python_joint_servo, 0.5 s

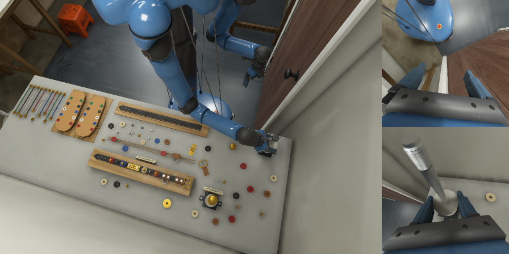R joints -17 14 95 29 -72 140, 586 42 911, 40 60 -69, 83 -55 1, 55. L joints 8 -30 142 0 -112 -8, 237 238 876, 0 0 -100, 0 100 0, 94. Torso joints 682. Base. Camera 607 -420 1953, -30 18 -94, 59 80 -4
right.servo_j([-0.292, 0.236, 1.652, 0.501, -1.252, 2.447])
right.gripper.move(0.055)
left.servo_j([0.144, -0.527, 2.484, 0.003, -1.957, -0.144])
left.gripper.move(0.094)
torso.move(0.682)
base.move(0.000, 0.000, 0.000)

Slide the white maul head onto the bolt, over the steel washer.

right.servo_j([-0.291, 0.232, 1.619, 0.508, -1.220, 2.431])
right.gripper.move(0.065)
